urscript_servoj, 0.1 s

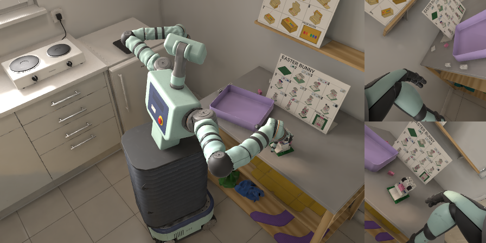R joints 106 134 -92 132 115 -59 26, 379 -419 212, 0 0 -100, 99 17 0, 81, tips 13 -10 103, 18 89 104, 3 90 105. L joints 109 134 -95 131 114 -60 27, 382 418 212, 0 0 -100, -98 18 0, 72, tips 13 3 104, 17 -81 105, 3 -82 106. Torso joints 177. Base. Camera -382 -1100 1298, 28 66 -70, 90 -43 -5
servoj([1.8417, 2.3424, -1.6129, 2.2996, 2.0005, -1.0241, 0.4618]) # right
rq_move(0) # right
set_thumb([0.013, -0.010, 0.103]) # right
set_index([0.018, 0.089, 0.104]) # right
set_middle([0.003, 0.090, 0.105]) # right
servoj([1.9042, 2.3327, -1.6590, 2.2934, 1.9916, -1.0509, 0.4761]) # left
rq_move(27) # left
set_thumb([0.013, 0.003, 0.104]) # left
set_index([0.017, -0.081, 0.105]) # left
set_middle([0.003, -0.082, 0.106]) # left
set_torso([0.177])
set_base([0.000, 0.000, 0.0000])

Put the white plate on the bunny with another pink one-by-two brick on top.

servoj([1.8418, 2.3424, -1.6140, 2.2993, 1.9995, -1.0226, 0.4609]) # right
servoj([1.9039, 2.3314, -1.6584, 2.2936, 1.9907, -1.0515, 0.4780]) # left
set_index([0.018, -0.082, 0.106]) # left
set_middle([0.004, -0.081, 0.106]) # left
set_base([0.003, 0.009, 0.1255])
